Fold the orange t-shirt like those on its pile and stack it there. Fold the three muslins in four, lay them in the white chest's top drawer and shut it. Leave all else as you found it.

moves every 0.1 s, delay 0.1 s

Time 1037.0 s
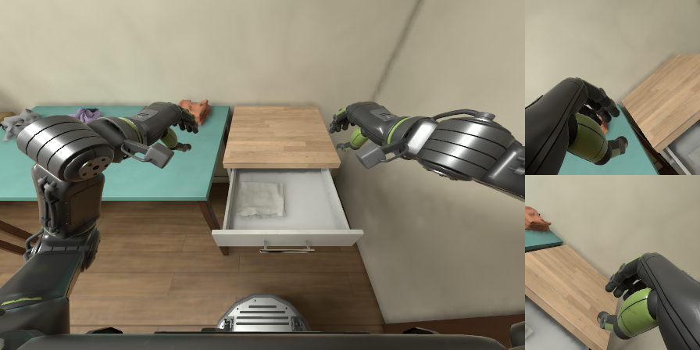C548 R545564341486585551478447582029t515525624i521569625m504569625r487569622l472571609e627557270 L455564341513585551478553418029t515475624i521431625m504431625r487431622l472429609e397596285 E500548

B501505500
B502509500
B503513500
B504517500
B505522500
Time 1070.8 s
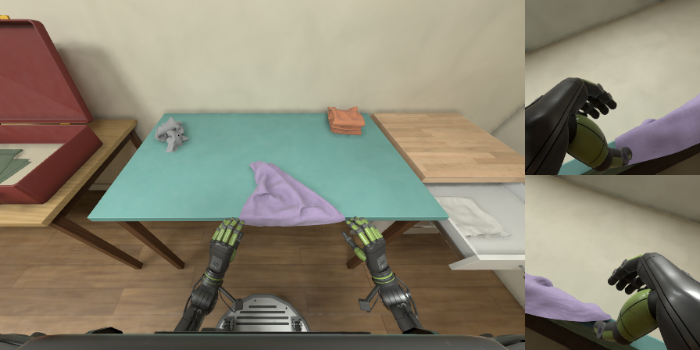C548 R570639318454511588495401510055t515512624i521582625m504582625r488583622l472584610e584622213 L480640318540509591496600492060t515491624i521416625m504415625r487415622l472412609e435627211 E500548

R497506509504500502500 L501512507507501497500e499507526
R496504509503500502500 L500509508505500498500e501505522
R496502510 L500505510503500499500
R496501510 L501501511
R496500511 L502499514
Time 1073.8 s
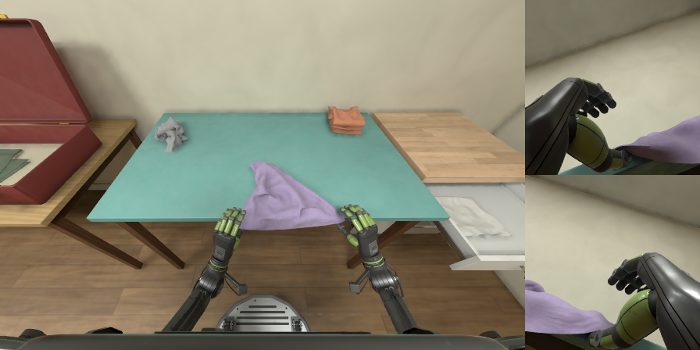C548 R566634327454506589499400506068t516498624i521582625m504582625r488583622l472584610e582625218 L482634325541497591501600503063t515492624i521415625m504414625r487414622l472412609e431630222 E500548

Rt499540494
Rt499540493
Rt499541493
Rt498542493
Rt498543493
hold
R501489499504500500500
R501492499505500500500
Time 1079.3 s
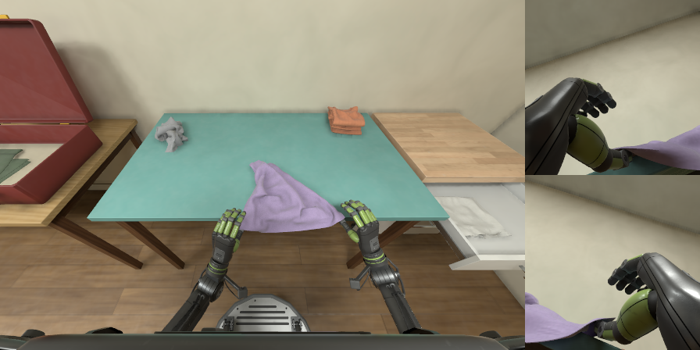C548 R566629328454503589498400502054t515512625i521582625m504582625r488583622l472584610e582625219 L483631323541497591502600503063t515492624i521415625m504414625r487414622l472412609e429629220 E500548

R499499502
hold
hold
hold
R499501500t500506500i500495500m500495501r500495500l500496500 L499501500t500493500i500506500m500505500r500505500l500505500
R499502500 L499502501
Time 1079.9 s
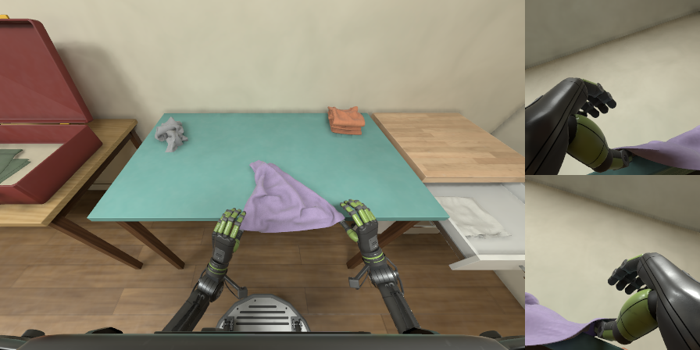C548 R565629329454503589499400503054t515512625i521582625m504582625r488583622l472584610e582625219 L483631323541497591502600503063t515492624i521415625m504414625r487414622l472412609e429629220 E500548

R499503501t500506500i500495500m500495500r500495500 L499503501m500505500l500505500
R499503501t500505500i500495500m500494500r500495500l500497500 L500503501t500496500i500505500m500505500r500505500l500504500
R500502501t500504500i500495500m500494500r500495500l500497500 L500503501t500496500i500505500m500505500r500505500l500505500
R500502500t500504500i500495500m500495500r500494500l500497500 L500503501t500496500i500505500m500505500r500505500l500505500
R499503500t500505500i500495500m500494500r500494500l500497500 L499504501t500496500i500505500m500505500r500505500l500505500
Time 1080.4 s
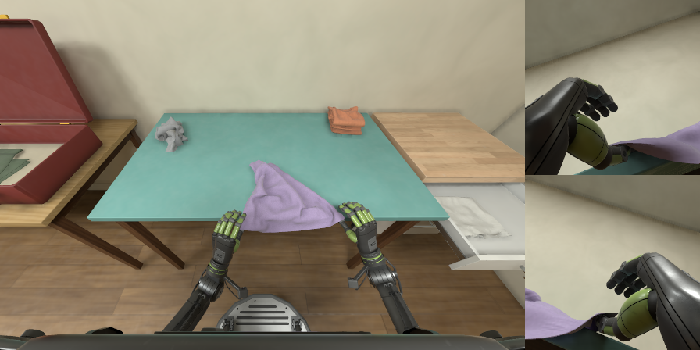C548 R565631329454503589499400503038t515520625i521574625m504573626r488575622l472578610e582625220 L483633323541497591502600503047t515484624i521423625m504422625r487421622l472420609e429629221 E500548

R499503500t500505500i500495500m500494500r500494500l500497500 L499503501t500497500i500504500m500505500r500506500l500505500
R499502501t500505500i500495500m500494500r500494500l500496500 L499503501501500500500t500497500i500504500m500505500r500506500l500505500
R499502501t500505500i500495500m500494500r500494500l500496500 L500503500t500497500i500504500m500505500r500506500l500505500
R499502500t500506500i500494500m500494500r500494500l500496500 L500503501t500496500i500504500m500505500r500506500l500505500
R500503500t500506500i500494500m500494500r500494500l500496500 L500503501t500496500i500504500m500505500r500506500l500505500
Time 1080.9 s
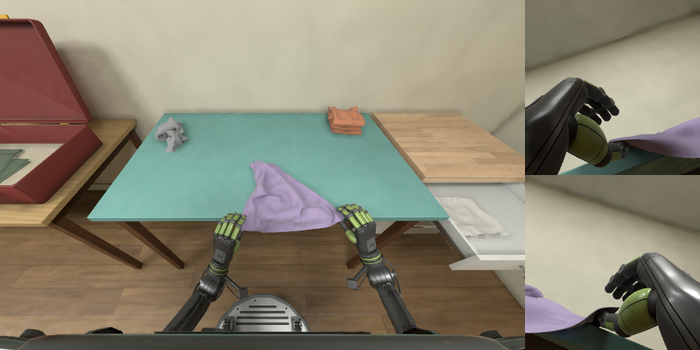C548 R565632329454503589499400503024t515527625i521566626m504565626r488566622l472573610e582626221 L483635323541496591502600504035t515480624i521429625m504429625r487430622l472428609e430630222 E500548

R500503500t500505500i500494500m500494500r500494500l500495500 L499503501t500496500i500504500m500505500r500506500l500505500
R499502501t500506500i500494500m500494500r500494500l500495500 L499503501t500496500i500504500m500505500r500506500l500505500
R499502501t500506500i500494500m500494500r500494500l500494500 L499503501t500496500i500504500m500505500r500506500l500506500
R499502501t500506500i500494500m500494500r500494499l500494500 L500503501t500496500i500504500m500505500r500506500l501506500
R500502500t500506499i500494499m500494499r500494499l500494500 L500503501t500496500i500504500m500505500r500506500l501506500
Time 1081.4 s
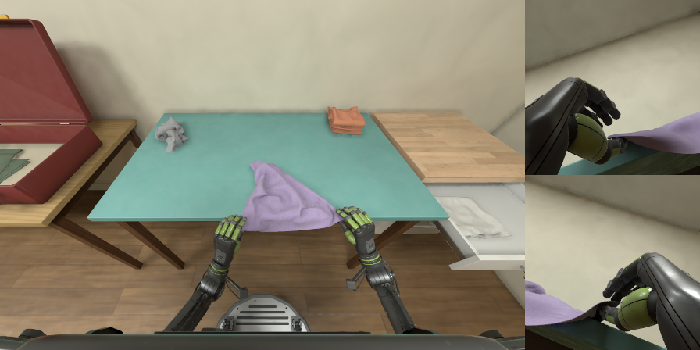C548 R565634329454503589499400503006t515535625i521557626m504556626r488557622l472566610e581626221 L483637323541496591502600504022t515474624i521436625m504437625r487439622l472436609e430630223 E500548

R500502500t500506499i500494499m500494499r500494500l500494500 L500503501t500496500i500504500m500505500r500506500l500506500
R499502501t500506499i500494499m500494499l500494500 L499503500t499495500i500505500m500505500r500506500l500505500
R499502501t500506500m500496500r500496500l501494500 L499503500t499495500i500505500m500505500r500506499l500505500
Rt500504500i500494499l501494500 Lt500495500i500505500m500505500r500506499l500506500
Rt501510497i499495498m500497498l501492499 Lt500495500i500505500m500505500r500505500l500506500
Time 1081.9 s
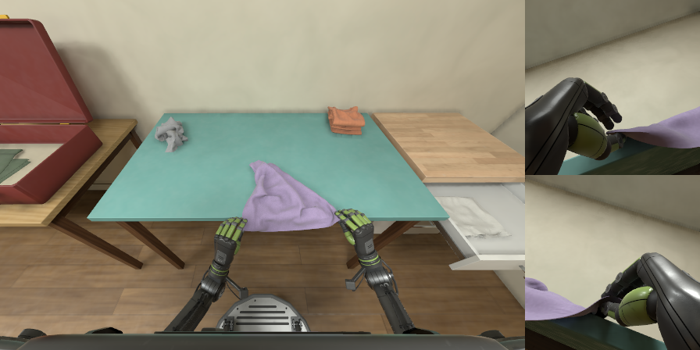C548 R565635329454503589499400503000t515539626i521552626m504549626r488549622l472557610e581626222 L483639323541496591502600504009t515468624i521442625m504445626r487448622l472444609e431630224 E500548

Rt501517494i499491497m500495497r500499500 L500500501t500495500i500505500m500506500l500505500
Rt502523491i498489495m501493496 Lt500495500i500505500m500506500
Rm501494497l500499500 Lt500495500i500505499
Lt500495500i500506499
Lt500493500
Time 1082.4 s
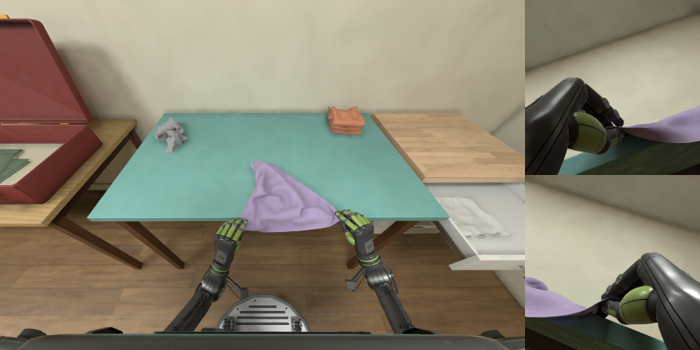C548 R565635329454503589499400503000t514540625i520552626m504548625r488547622l473549609e581626222 L483639323541496591502600504000t515462625i521449626m504452626r487453622l472451610e431630224 E500548

hold
Lt501490497m500504498
Lt502483494i499509497m500506497
Lt502478491i498512495m501507495
Lm501507496
Lt502480492
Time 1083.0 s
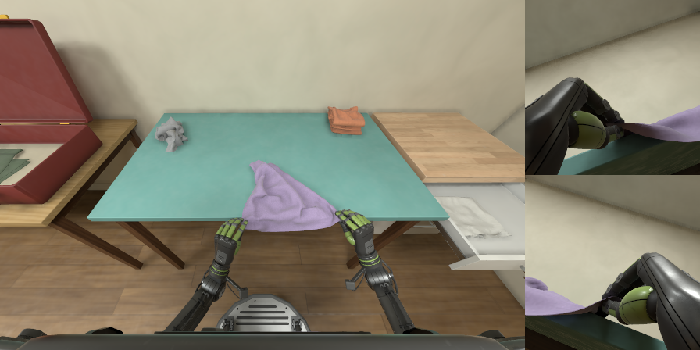C548 R565636329454503589499400503000t514541625i520552626m504548626r488547622l473549609e581626222 L483639323541496591502600504000t515459625i522449626m504451626r487453622l472451610e431630224 E500548

hold
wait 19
R499496501497500498500 L499493502496500501500
R499490502495499497500 L498485504492500503500
R499484503493498496500 L497477506488500505500
R498480505490498495500 L496473509486500506500
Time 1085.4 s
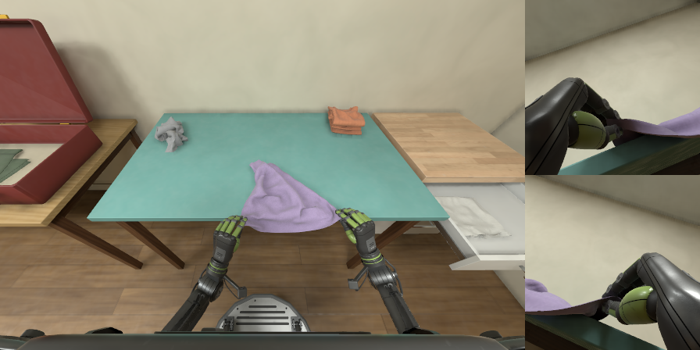C548 R565633329453509588496400508000t514541625i520552626m504548626r488547622l473549609e583625220 L482635325541505591498600495000t514458625i521449626m503452626r487453622l472451610e429629221 E500548

R497477506490498495500 L495470511486500506500
R496475508490499495500 L493470513487500505500
R494473511489499495500 L491470515488501505500
R491470515489499495500 L489469517488501504500
R489469518489500496500 L488470519489501504500
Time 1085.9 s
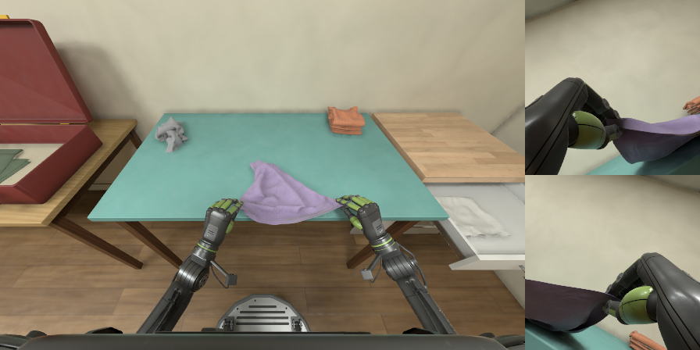C548 R563620334452531582485405528000t514541625i520553626m504548626r488547622l473549609e595617216 L479620331541532586488595470000t514458625i521449626m503451626r487453622l472451610e422626216 E500548

R489468519489500496500 L488470520490502504500
R489468518490500496500 L487470520490502503500
R489468518491500496500 L487470520490502502500
R489468518491500497500 L488469519491501502500
R489469517492500497500 L489470519492501503500
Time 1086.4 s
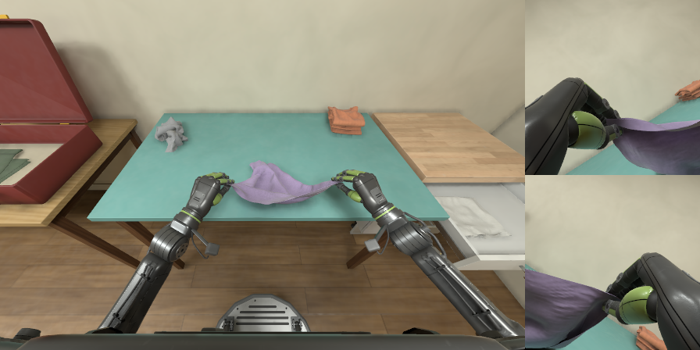C548 R557604343455550574478414546000t514541625i520553626m504548626r488547622l473549609e613605227 L473604341542550576481586453000t514457625i521448626m503451627r487453622l472451610e414626229 E500548

R489469517493500497500 L489470519492501503500
R489470517493500497500 L488470519492501502500
R490469517493500498500 L488470518493501502500
R491469516493500498500 L488469518493501502500
R491468514494500498500e505472530 L489469516493501501500
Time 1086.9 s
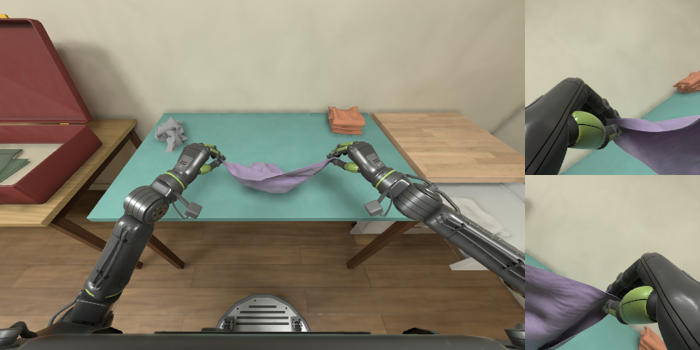C548 R551588352458563565474423558000t514542625i520553626m504548626r488547622l473549609e626585247 L467588350541563566476577442000t514457624i521448626m503451627r487453622l472451610e406621251 E500548

R491467513494500498500e501480527 L490468514494501501500
R490467510494500498500 L491468512494501502500
R492466508494500498500 L492467510494501502500
R492465506494500499500 L492466508494500501500
R493464505495500499500 L492465507495500501500
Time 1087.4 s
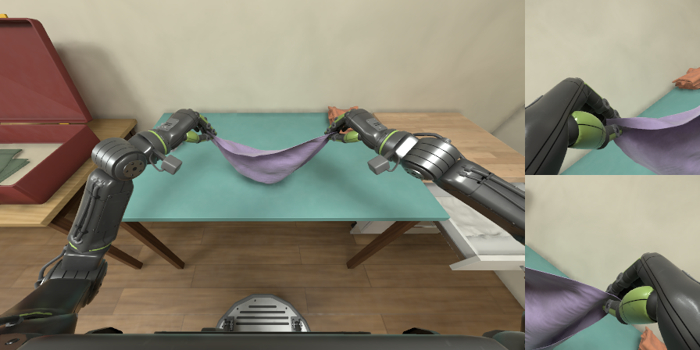C548 R547571358461572557472431567000t514542625i520553626m504548626r488547622l473549609e627572262 L462571357540572557472569433000t514457624i521448626m503451627r487453622l472451610e399608272 E500548

R493464505495500499500 L493464506495501501500
R493464504495500500500 L493464505495501500500
R494463502495500499500 L493464504495500501500
R495464501496500499500i500486495 L494465502496500501500
R495464499496500499500 L495464499496500501500
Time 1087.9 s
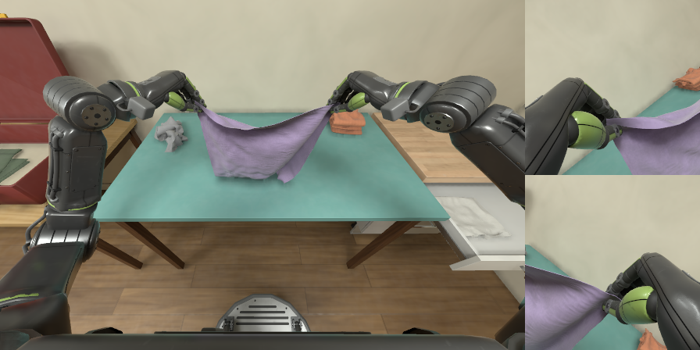C548 R544552360462578549470439574000t514542625i520553626m504548626r488547622l473549609e623566275 L459552360539578549470561427000t515457624i521448626m503451627r487453622l472451610e397592288 E500548

R496464497496500499500 L496464497496500501500
R496464496497500498500 L496464496497500501500
R497466495497500498500 L496466494497500501500
R498472494 L497472494498500501500
R498480495499500500500e497487506 L498481495499500501500
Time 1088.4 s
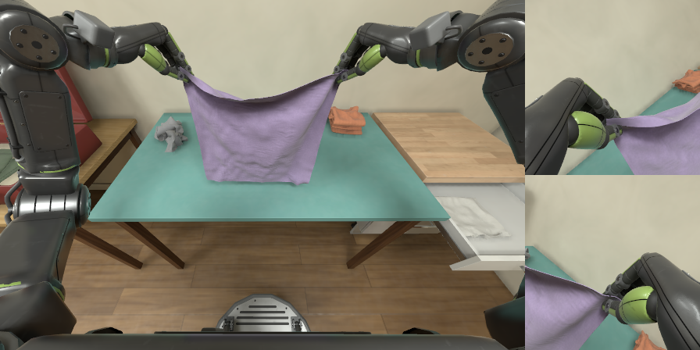C548 R542534358464582544469445577000t515542625i521553626m504549626r488547622l473549609e617557285 L457534358537582544469555423000t515457624i521448626m503451627r487453622l472451610e398575298 E500548

R499490497 L499490497
R500496498
hold
hold
hold
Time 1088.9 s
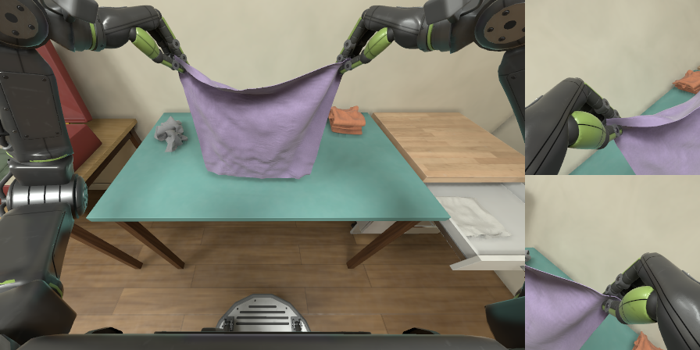C548 R542530357464583543469446578000t515542625i521553626m504549626r488547622l473549609e617553287 L456530358536583543468554422000t515457624i521448626m503451627r487453622l472451610e399570300 E500548

hold
R500499498 L500499498
R500498497 L500499497
L500498497
hold
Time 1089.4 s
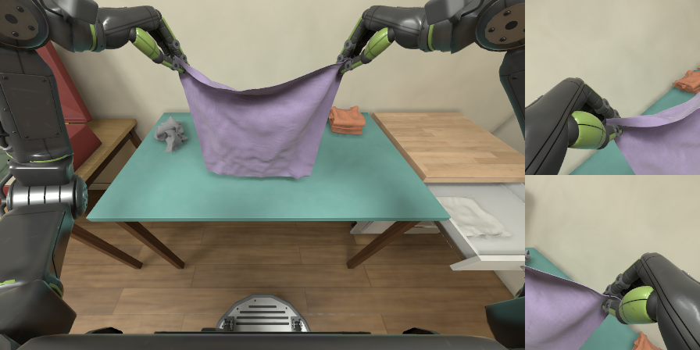C548 R542530357464583543469446578000t515542625i521553626m504549626r488547622l473549609e617553286 L456530357536583543468554422000t515457624i521448626m503451627r487453622l472451610e399570300 E500548

hold
hold
hold
hold
R500499498
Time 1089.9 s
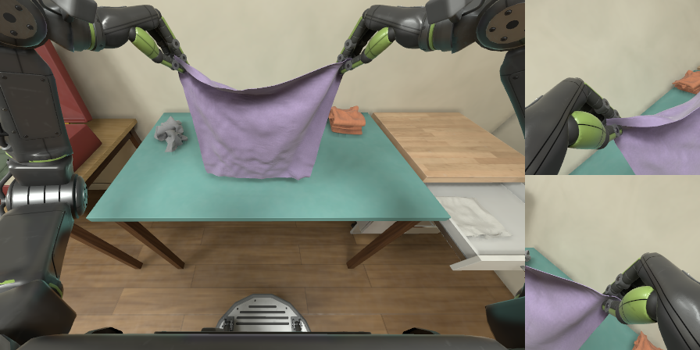C548 R542530357464583543469446578000t515542625i521553626m504549626r488547622l473549609e617553286 L456530357536583543468554422000t515457624i521448626m503451627r487453622l472451610e399570300 E500548

hold
hold
R500499499
hold
hold
hold
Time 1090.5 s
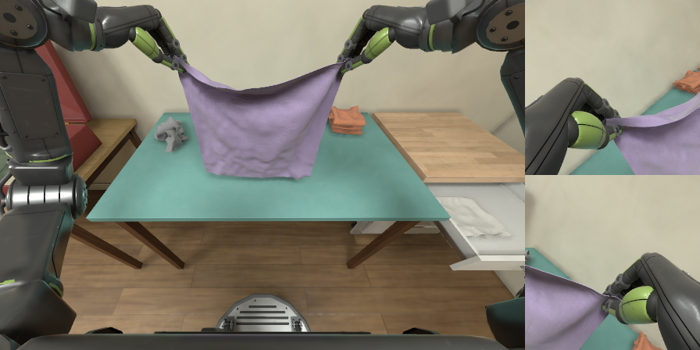C548 R542530357464583543469446578000t515542625i521553626m504549626r488547622l473549609e617553286 L456530357536583543468554422000t515457624i521448626m503451627r487453622l472451610e399570300 E500548

R501499499 L499499499
R502499499 L498499498
R503498498 L497499498
R503498498 L497499498
R503498498 L497499499
R503499499 L497499499
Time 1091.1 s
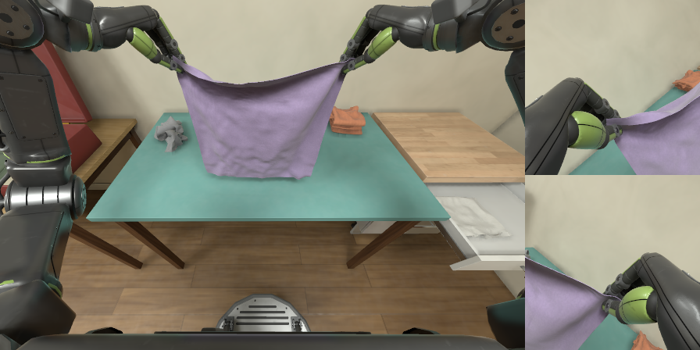C548 R543530357464583543469446578000t515542625i521553626m504549626r488547622l473549609e617553286 L455530357536583543468554422000t515457624i521448626m503451627r487453622l472451610e398570299 E500548

hold
hold
hold
hold
hold
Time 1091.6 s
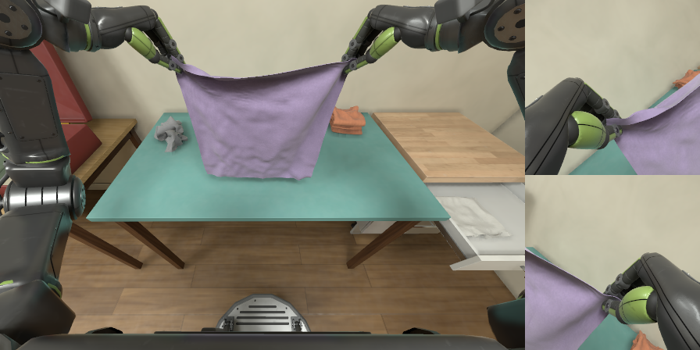C548 R544530357464583543469446578000t515542625i521553626m504549626r488547622l473549609e618553285 L455530357536583543468554422000t515457624i521448626m503451627r487453622l472451610e398570299 E500548

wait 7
B500501499
B501503494
B501506486
B502510476
B503513468
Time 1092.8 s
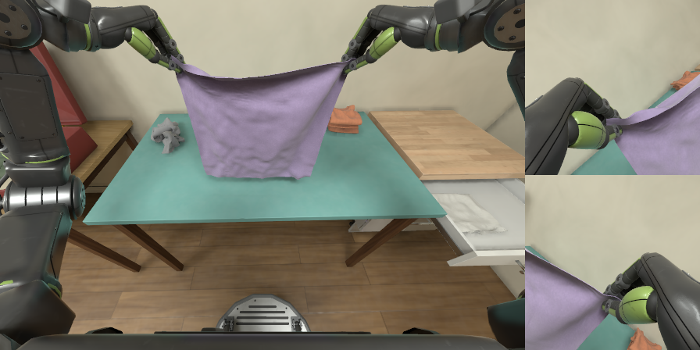C548 R544530357464583543469446578000t515542625i521553626m504549626r488547622l473549609e617553286 L455530357536583543468554422000t515457624i521448626m503451627r487453622l472451610e397570298 E500548

B504517461
B504520454
B505523447
B506526440
B507528435
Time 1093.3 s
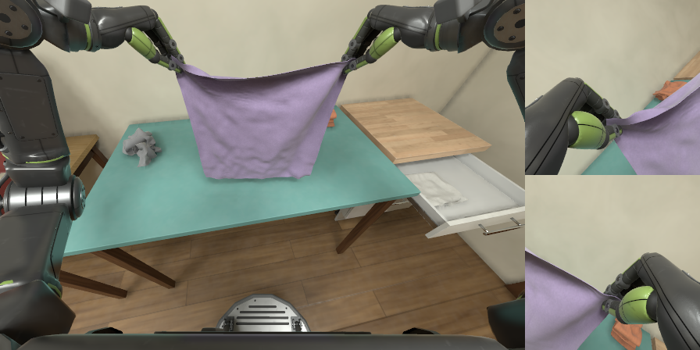C548 R544530357464583543469446578000t515542625i521553626m504548626r488547622l473549609e617553288 L455530357536583543468554422000t514457624i521448626m503451627r487453622l472451610e397570297 E500548

B507529430
B507531427
B508533423
B509533421
B509534419
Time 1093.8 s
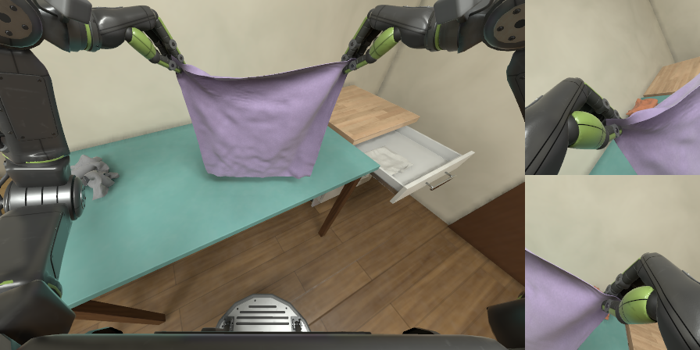C548 R544530357464583543469446578000t515542625i521553626m504548626r488547622l473549609e618553289 L455530357536583543468554422000t514457624i521448626m503451627r487453622l472451610e397570296 E500548

B509534420
B509534420
B508534421
B508532424
B508531427
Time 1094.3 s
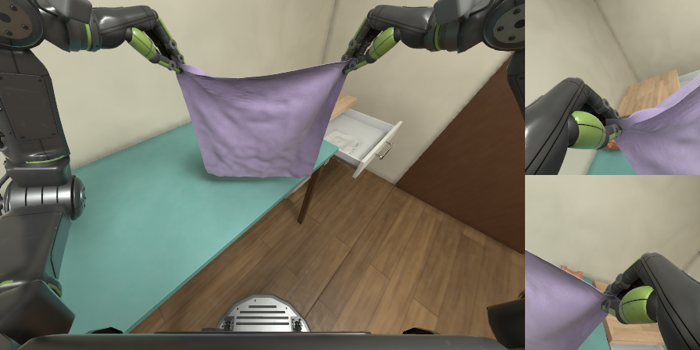C548 R544530357464583543469446578000t515542625i521553626m504548626r488547622l473549609e618553285 L455530357536583543468554422000t514457624i521448626m503451627r487453622l472451610e398570299 E500548

B507529432
B506527437
B506525441
B505522448
B504519455
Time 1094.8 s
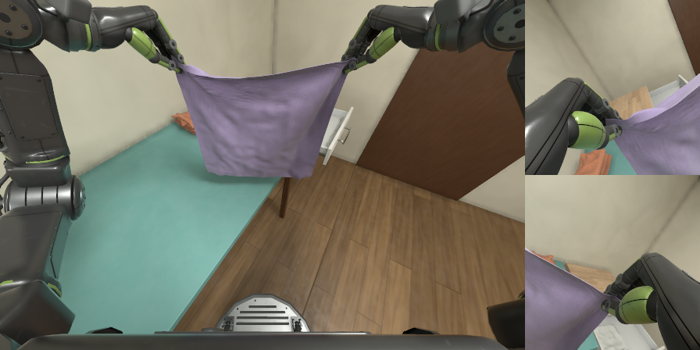C548 R544530357464583543469446578000t516542625i521553626m504548626r488547622l473549609e618553287 L455530357536583543468554422000t514457624i521448626m503450627r487453622l472451610e398570297 E500548

B503516463
B503513470
B502509478
B501505487
hold
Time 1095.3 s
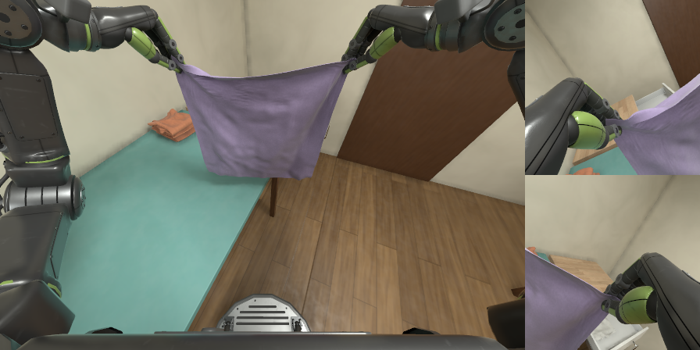C548 R544530357464583543469446578000t516542625i521553626m504548626r488547622l473549609e618553285 L455530357536583543468554422000t513457624i521448626m503450627r487453622l472451610e398570298 E500548

hold
hold
hold
hold
hold
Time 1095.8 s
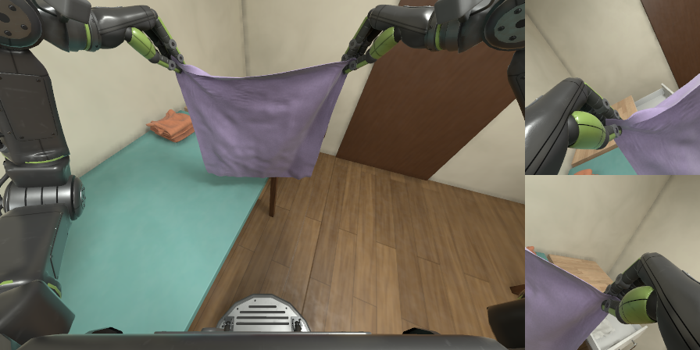C548 R544530357464583543469446578000t516542625i521553626m504548626r488547622l473549609e618553285 L455530357536583543468554422000t513457624i521448626m503450627r487453622l472451610e398570299 E500548

hold
hold
hold
hold
hold
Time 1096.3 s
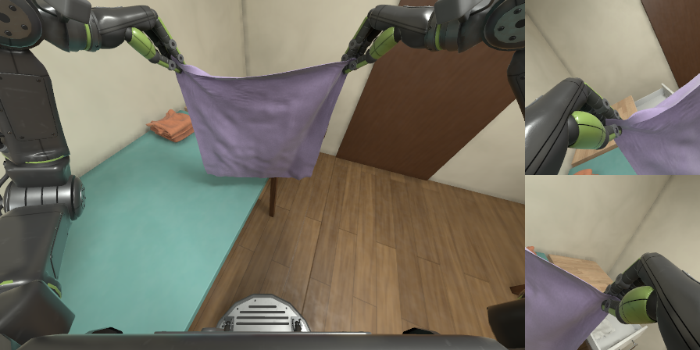C548 R544530357464583543469446578000t516542625i521553626m504548626r488547622l473549609e618553285 L455530357536583543468554422000t513457624i521448626m503450627r487453622l472451610e398570299 E500548

hold
R494499495 L494499498
R488499490500501500500 L487499497
R481498486500502500500 L481499497500499500500
R477498484500502500500 L477499497
R475499483500502500500 L475499497
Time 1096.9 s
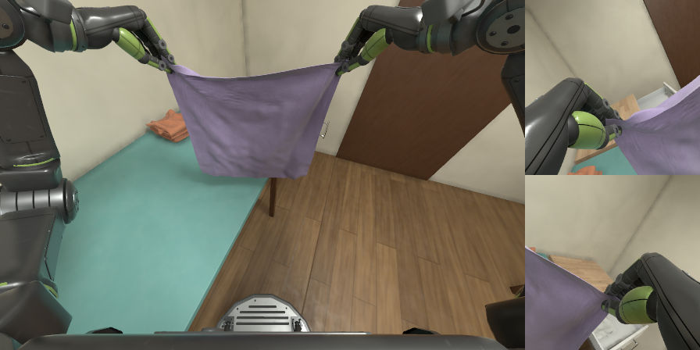C548 R538530353465583544470446578000t516542625i521553626m504548626r488547622l473549609e616552287 L449530356536583543469554422000t513457624i521448626m503450627r487453622l472451610e395571297 E500548

R476499482500502500500 L477500497500499500500
R477500482500502500500 L478500497
R477500483500502500500 L478500497
R476499483500502500500 L478499497
R476499483500503500500 L478499498500499500500
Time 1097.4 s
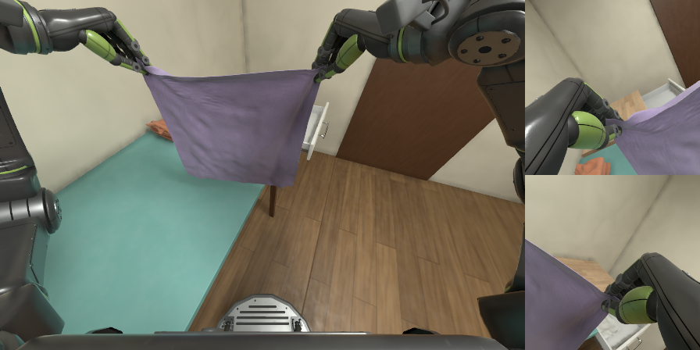C548 R525530344467583545473446580000t516542625i521553626m504548626r488547622l473549609e611549293 L436530356535583544470555422000t513457624i521448626m503450627r487453622l472451610e390572291 E500548

R477500482 L480500498
R476500482500502500500 L479500498
R474500480500503500500 L479500497500499500500
R473500479500503500500 L477501498
R471501478500503500500e470480515 L476501498
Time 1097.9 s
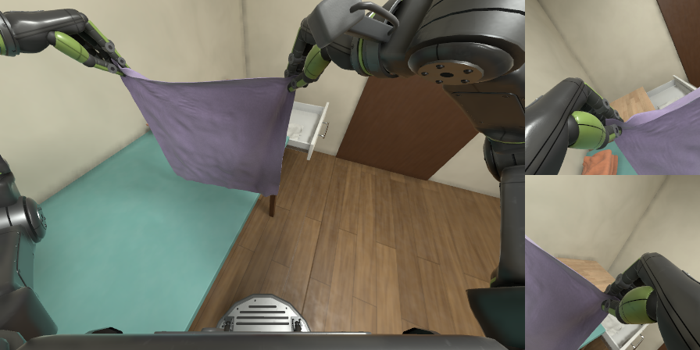C548 R513531335469583547477445581000t516542625i521553626m504548626r488547622l473549609e600542302 L425531355535583544471554421000t513457624i521448626m503450627r487453622l472451610e385573286 E500548

R470501478500504500500e466477514 L477501498
R472502478500504500500 L479502498500499501500
R475503480500503500500e468477507 L480503499
R479504483500502500500e476475501 L484503498
R484505486500502500500e483476498 L488504498
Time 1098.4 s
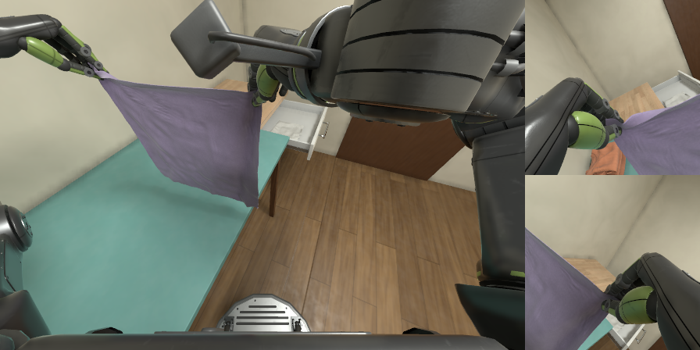C548 R496533324472582549483445582000t516542625i521553626m504548626r488547622l473549609e583531308 L411533355534583545472554421000t513457624i521448626m503450627r487453622l472451610e382573282 E500548

R491507490e490484497 L494506499
R496509495e497491497 L498509499
R500518498e503494496 L501518500
R502525500e504500498 L501524500
R502523500e502507502 L502523500
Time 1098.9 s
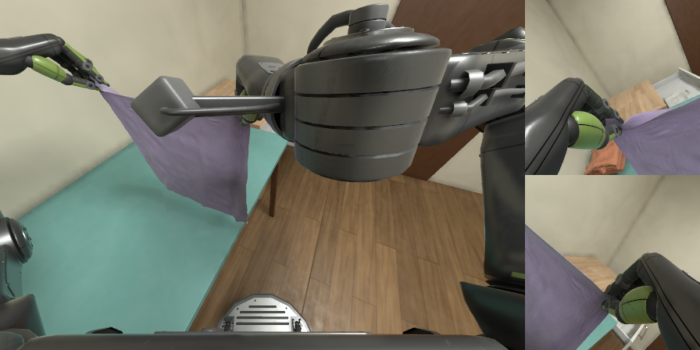C548 R492540321473582550484445582000t516542625i521553626m504548626r488547622l473549609e579523307 L409540355534583545472554421000t513457624i521448626m503450627r487453622l472451610e381577278 E500548

R502517500e499509503 L502517500
R501508500e499504502 L501508500
hold
hold
R502499498
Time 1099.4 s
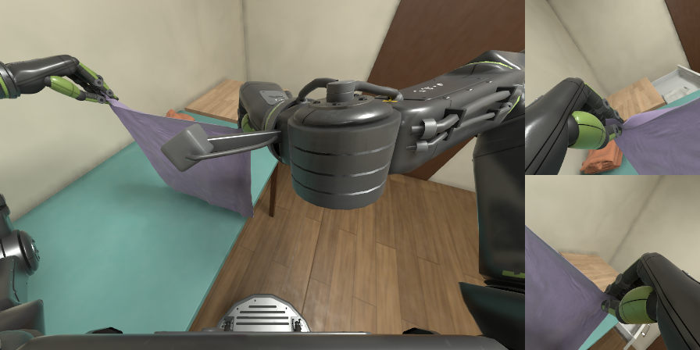C548 R492547321473583549484446582000t516542625i521553626m504548626r488547622l473549609e579525308 L409547356534583545472554421000t513457624i521448626m503450627r487453622l472451610e382583275 E500548

hold
hold
R502499499 L502499499
R503499499500501500500 L503498499
hold
